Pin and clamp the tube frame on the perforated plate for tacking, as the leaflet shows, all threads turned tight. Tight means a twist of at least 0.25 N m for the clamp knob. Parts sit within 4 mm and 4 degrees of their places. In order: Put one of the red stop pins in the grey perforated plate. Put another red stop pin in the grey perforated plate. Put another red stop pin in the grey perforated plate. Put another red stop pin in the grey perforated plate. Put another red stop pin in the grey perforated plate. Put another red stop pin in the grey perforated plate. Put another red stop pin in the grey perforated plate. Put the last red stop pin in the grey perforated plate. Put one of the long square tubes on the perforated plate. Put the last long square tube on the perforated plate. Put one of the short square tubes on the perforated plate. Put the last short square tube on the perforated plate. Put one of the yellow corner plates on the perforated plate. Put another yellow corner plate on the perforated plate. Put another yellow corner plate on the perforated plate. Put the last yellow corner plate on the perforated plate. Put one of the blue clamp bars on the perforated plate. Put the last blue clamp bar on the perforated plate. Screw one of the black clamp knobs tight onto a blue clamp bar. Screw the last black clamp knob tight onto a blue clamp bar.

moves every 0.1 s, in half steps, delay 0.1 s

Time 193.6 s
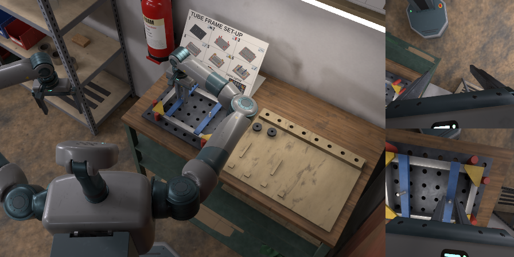C555 R483853542500600500418500557025e541794479 L367815498500600500400500498128e294748455

R500510498
R500510498
R500510498
R500510496
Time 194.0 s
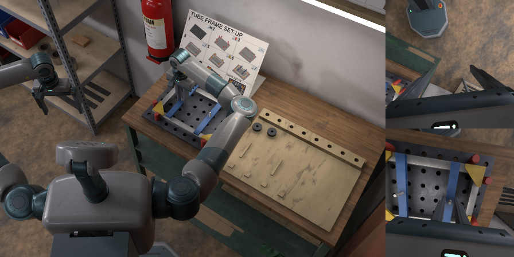C555 R483856542500600500418500557025e541795479 L367815499500600500400500498128e294748455

R500510496
hold
R500500498
hold
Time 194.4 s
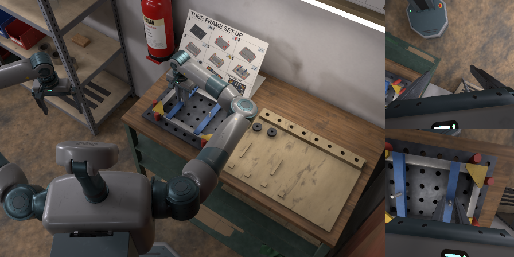C555 R483857541500600500418500557025e541796479 L367815498500600500400500498128e294748455

hold
R500500498500500500511
hold
hold
hold
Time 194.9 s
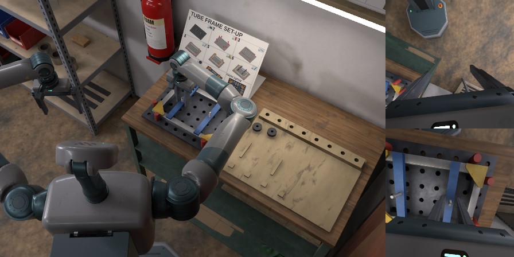C555 R483858542500600500418500557036e541796479 L367815498500600500400500498128e294748455

R500492498
R500476498
R500454498
R500434498
R511428493500498500521
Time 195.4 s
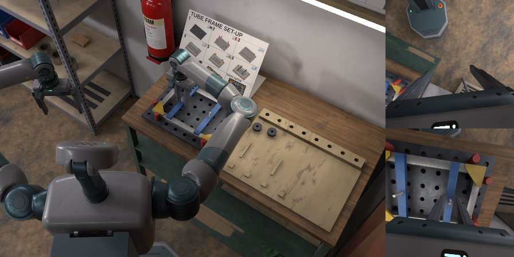C555 R483853542500600500418500557036e541794480 L367815498500600500400500498128e294748455

R536436484
R569456471500496500500
R607474459500492500500
R636488448500490500500
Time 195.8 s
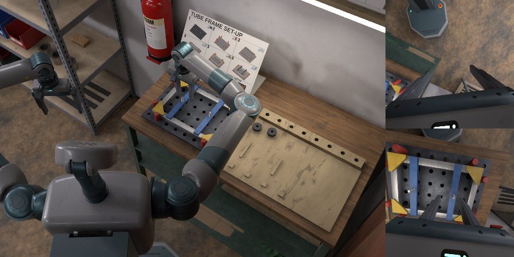C555 R490843539500600500417500556057e549789475 L367815498500600500400500498128e294748455

R653496442500488500500
R657498438498486500500
R657498438498486500500
R657498440498486500500
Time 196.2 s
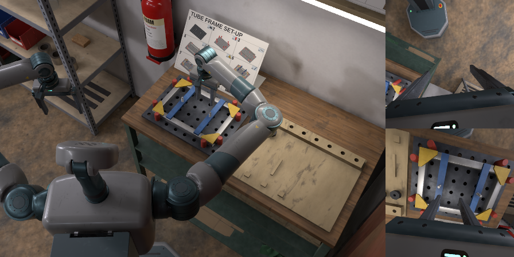C555 R515843530500600500413500550057e567789459 L367815498500600500400500498128e294748455

R657498440500486500500
R657500440500486498500
R657508438500486498500
R647524441498486498500e552490411
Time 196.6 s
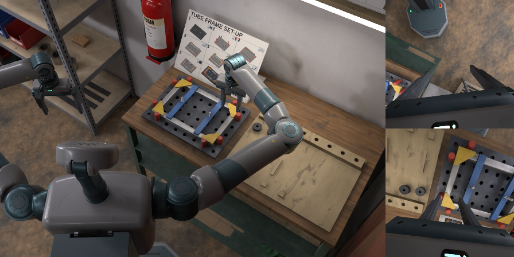C555 R542843520500600501409499542057e581788441 L367815498500600500400500498128e294748455

R628550449498488500500
R597568462500490500500
R561576474
R530564487500496498500
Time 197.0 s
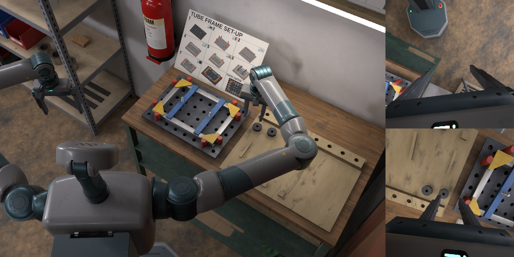C555 R563852512499600500407499535057e587788429 L367815498500600500400500498128e294749455

R509538493
R500514498
hold
R498498498
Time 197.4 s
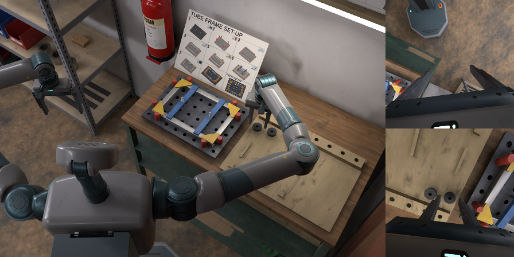C555 R566859511500600500406500534057e587789428 L367815499500600500400500498128e294748455

hold
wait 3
R496496500
hold
hold
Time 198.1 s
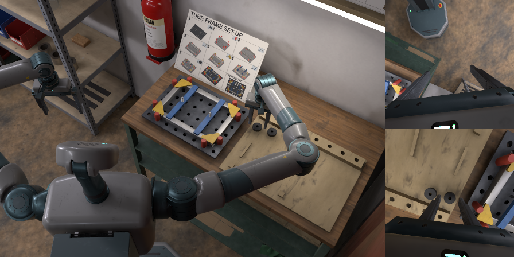C555 R566859511500600500406500534057e587789428 L367815498500600500400500498128e294748455

hold
R498508498
R498518498
R498528498
R498532498
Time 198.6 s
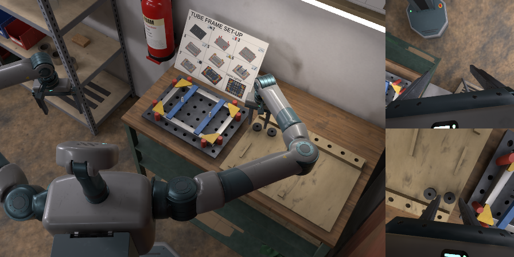C555 R566861511500600500406500534057e587790429 L367815498500600500400500498128e294748455

R498526498
R500518498
R500508498
R498502498502500500460
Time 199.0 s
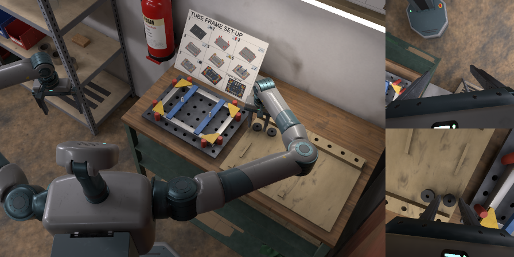C555 R566865511500600500406500534057e587792429 L367815498500600500400500498128e294748455

R498498498500500500460
R498498498500500500460
hold
R498494498
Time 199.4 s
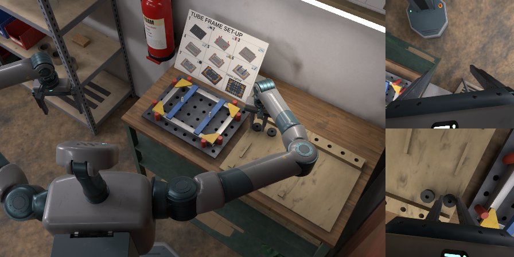C555 R566866511500600500406500534040e587792429 L367815498500600500400500498128e294748455

R498480498
R498458498
R494424499500494500500
R484396502500490500500
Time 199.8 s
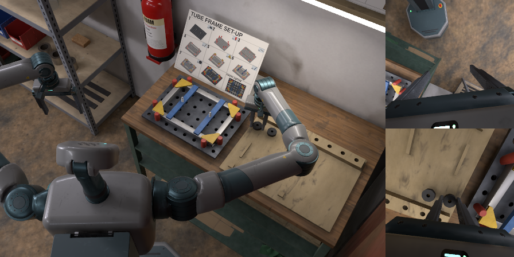C555 R566860511500600500406500534040e587790428 L367815499500600500400500498128e294748455

R454384513500484500500
R423392526500478500500
R387420538500472500500
R362450548500470500500e447488599
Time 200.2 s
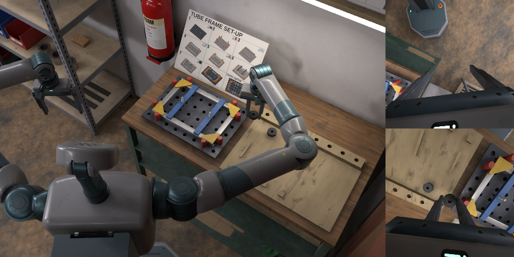C555 R555843515500600500403500523040e584787435 L367815498500600500400500498128e294748455

R348474552500466500500
R341488556500466500500
R341494556500464500500
R339496555500466500500
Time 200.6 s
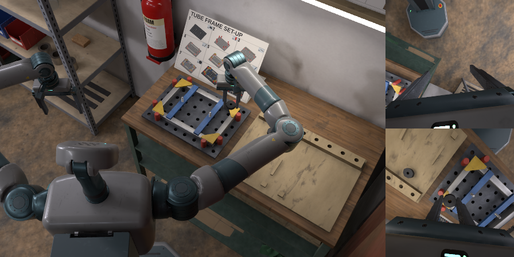C555 R529840525500600500400500503040e573786453 L367815499500600500400500498128e294748455

R341498554500466500500
R341498554502466500500
R343498554502468500500
R352498551502472500500
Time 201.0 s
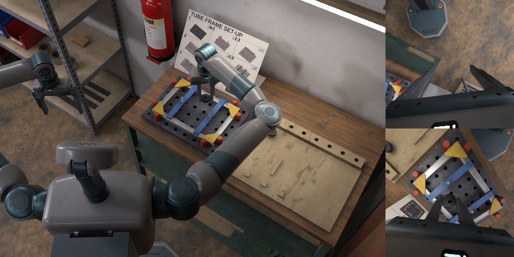C555 R502840534500600499402500483040e556787470 L367815499500600500400500498128e294748455

R373500543502478500500
R402506532502484500500
R440514518502490502500
R473520507
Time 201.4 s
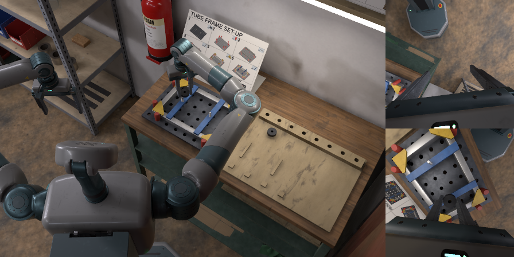C555 R484841541501600500404501472040e542787480 L367815499500600500400500498128e294748455

R494516501
hold
hold
hold
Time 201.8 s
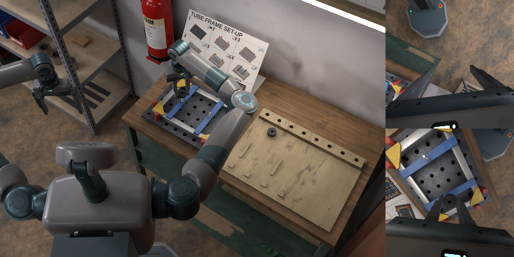C555 R483843541500600500404500471040e541789480 L367815498500600500400500498128e294748455

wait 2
R502498496
hold
R502498496
hold
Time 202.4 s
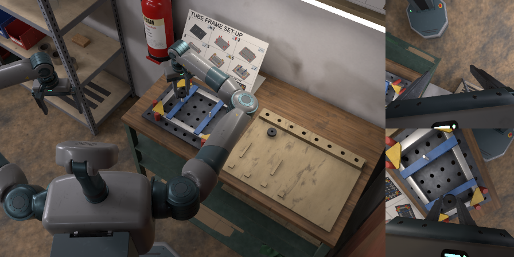C555 R483843541500600500404500471040e541789480 L367815498500600500400500498128e294748455

hold
R502498498
R502500498
R502504498
R500508498
R500512498
R500512498
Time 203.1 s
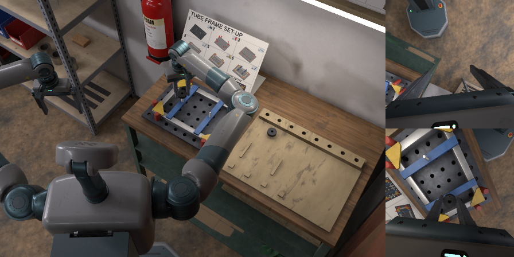C555 R483844541500600500404500471040e541789480 L367815498500600500400500498128e294748455

R500512498
R500512498
R500512496
R500512496
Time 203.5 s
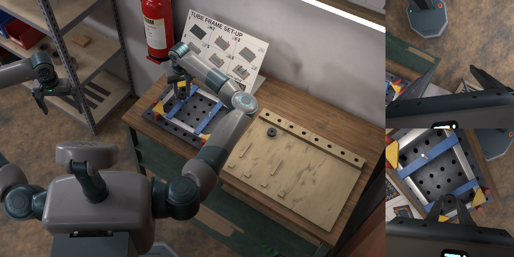C555 R483847541500600500404500471040e541791480 L367815498500600500400500498128e294748455

R500512498
R500512498
R500510498
hold
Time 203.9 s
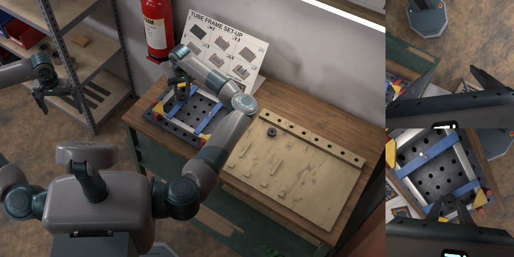C555 R483849541500600500404500471040e541792480 L367815498500600500400500498128e294748455

hold
hold
R502500498500546500500
R502500498500592500500
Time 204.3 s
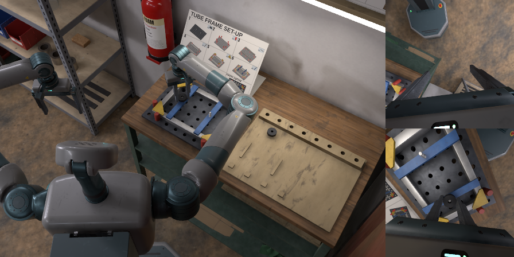C555 R483850541500600500404500472040e541792480 L367815498500600500400500498128e294748455

R502500496500628500500
R502500496500638500500
R502500496500640500500
R502500496500640500500
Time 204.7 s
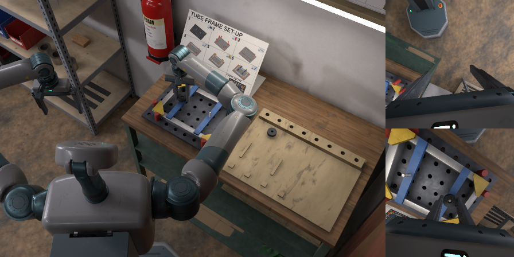C555 R483850541500600500409500542040e541794480 L367815498500600500400500498128e294748455

R502500496500642500500
R502500496500642500500
R502500496500642500500
R502500496500640500500
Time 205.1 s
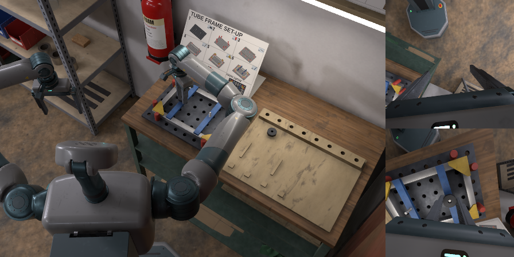C555 R483850541500600500469500595040e541795480 L367815498500600500400500498128e294748455

R502500496500640500500
R502500496500642500500
R502500496500642500500
R500500496500642500500
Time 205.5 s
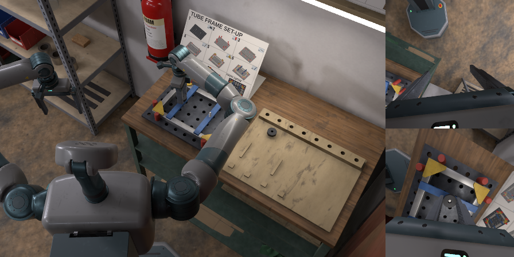C555 R483850542500600500550500587040e540797480 L367815498500600500400500498128e294748455

R500500496500642500500
R500500496500644500500
R500500496500646500500
R500500496500648500500
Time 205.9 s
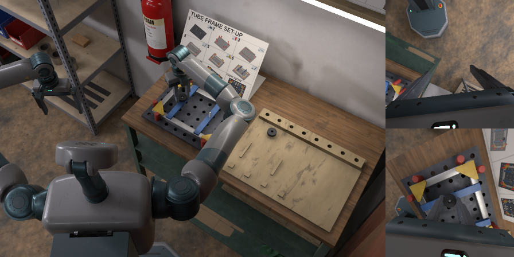C555 R483850542500600500598500521040e539800480 L367815499500600500400500498128e294748455

R500500496500648500500
R500500496500648500500
R500500496500648500500
R500500496500648500500
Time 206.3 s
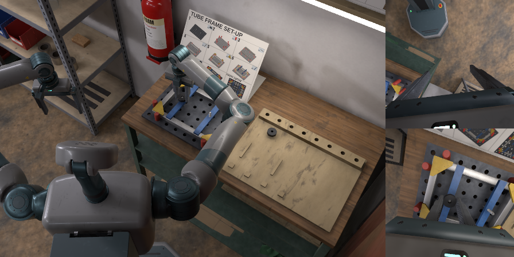C555 R483850542500600500579500439040e538803479 L367815498500600500400500498128e294748455

R500500496500648500500
R500500496500648500500
R500500496500630500500
R500500496500586500500
